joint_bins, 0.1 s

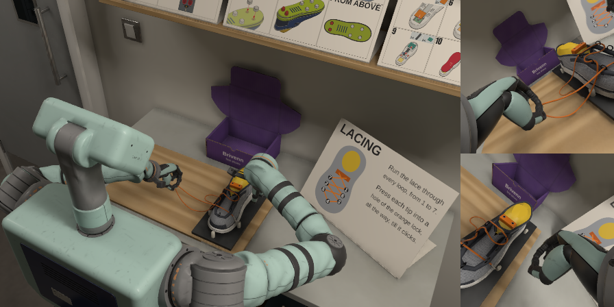R joints 57 39 -56 97 75 -93 96, 506 -89 136, -20 15 -97, 98 -2 -20, 0, tips 15 33 90, 16 43 91, 5 37 57. L joints 27 50 -42 118 41 -74 89, 463 170 106, 14 -24 -96, -99 -3 -14, 0, tips 15 -34 91, 16 -43 92, 5 -38 52. Torso joints 359. Base. Camera -366 -492 1150, 66 37 -65, 49 -87 0

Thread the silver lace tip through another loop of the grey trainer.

128 128 128 128 128 128 128 0 128 128 128 128 128 128 128 128 128 128 130 129 130 131 128 128 1 128 128 128 128 128 128 128 128 128 128 128 128 128
